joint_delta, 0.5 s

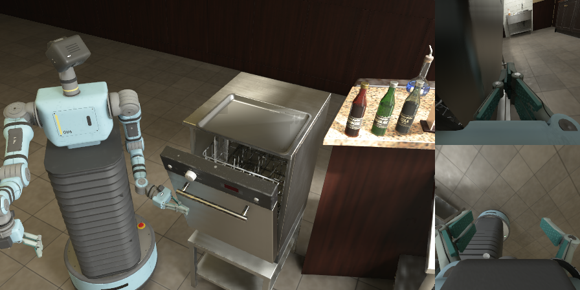R joints 70 0 45 0 -115 0, 553 -213 908, 0 0 -100, 0 -100 0, 120. L joints -23 1 102 -85 -46 -97, 336 381 741, 67 72 -19, 69 -70 -20, 0. Torso joints 271. Camera 1442 191 1911, -77 23 -59, 28 96 1

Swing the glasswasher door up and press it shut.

R496497511497493502500 L538517533588325456501
